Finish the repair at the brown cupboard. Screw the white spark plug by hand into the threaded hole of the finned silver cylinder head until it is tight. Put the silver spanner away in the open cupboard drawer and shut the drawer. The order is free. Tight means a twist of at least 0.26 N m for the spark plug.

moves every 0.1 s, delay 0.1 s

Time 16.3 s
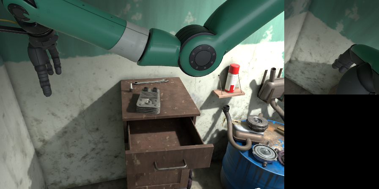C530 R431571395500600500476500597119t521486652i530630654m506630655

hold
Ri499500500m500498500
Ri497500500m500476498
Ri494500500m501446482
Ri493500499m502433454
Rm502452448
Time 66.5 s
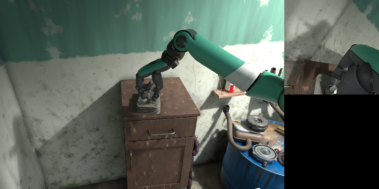C530 R506610437501600501402500522012t521536653i523581655m509555593

R499500500499452500500t500504500i500496500
R499499500499449499500t500505500
R500499501499452500500i501495500
R500499501499465500500t500499500i501495500
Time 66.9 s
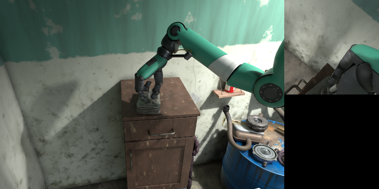C530 R506610437499600501413500450007t522539653i524577655m509555593

R500499500499480499500i501495500
R500499500499492499500t500501500i500499500
R500500501499501499500t501512497i501490496m500500498
R500500500499510500500t503525492i504477491m500499496
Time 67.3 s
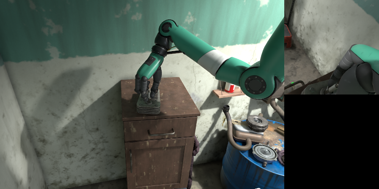C530 R506610437500600500423500436005t522540653i524574655m509555593

R500501500500522500500t504535486i507466484
R501501500500538500500i506468485m500500496
R501502500500548500500i506468485m500500496
R501502500500549500500m500500496
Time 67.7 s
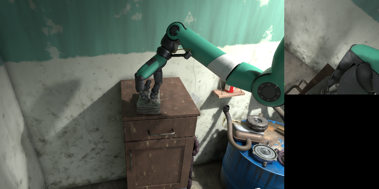C530 R506611437501600499401500483001t519542653i524572654m509554587

R501502500501548500500m500500496
R501502500501545500500
R501502499501543501500t507533486m500500496
R501502499501542500500
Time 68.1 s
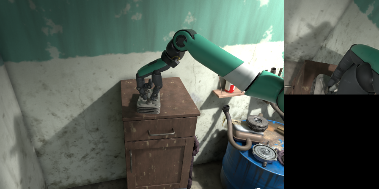C530 R506611437500600499414501551001t519542652i524573654m509554583

R501502499501542500500t508533486m500500496
R501502499501542500500
R500502499501545499500m500501498
R500501499500548499500t507529489i505471487
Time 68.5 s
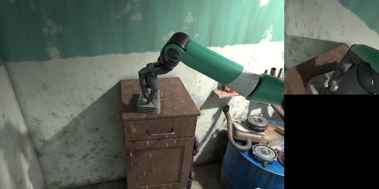C530 R506611437499600500472500596001t519542652i524573654m509555579

R500500499500541499500t503514496i502487496
R500499499500528499500t500499500i499500500m500499501
R499499499500515499500i499501500
Rt500498500i499501500
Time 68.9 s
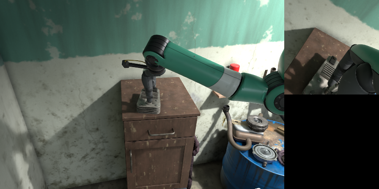C530 R506610436499600500508500600004t519540653i524575655m509554580

R500499500500495499500t501498500i500501500
R500499500500487500500t501497499i499503499
R500500500500473500500t502496500i499505499m500500506
R500500500500458500500i499505500m500500505
